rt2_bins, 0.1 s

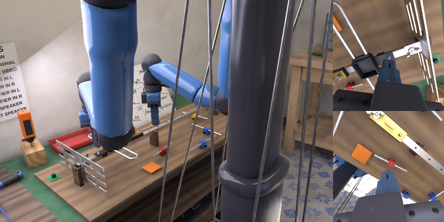R 394 -168 170, 0 0 -100, 73 -68 0, 2. L 471 50 142, 0 0 -100, 53 85 0, 2. Base. Camera -420 582 666, 65 -65 -38, -72 -69 -4

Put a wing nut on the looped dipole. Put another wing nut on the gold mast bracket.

0 133 129 128 128 128 165 254 128 128 128 128 128 128 254 128 128 128
